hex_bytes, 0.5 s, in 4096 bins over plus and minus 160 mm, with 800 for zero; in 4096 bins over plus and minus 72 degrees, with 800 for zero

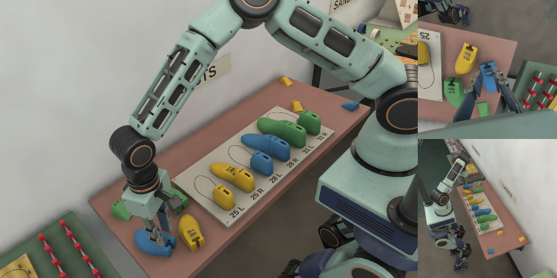R -180 650 435, 0 100 1, -36 1 -93, 28. Base. Camera 724, -6 64 76, 100 10 0

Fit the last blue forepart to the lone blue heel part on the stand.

7F8817831800800800CB5800800800
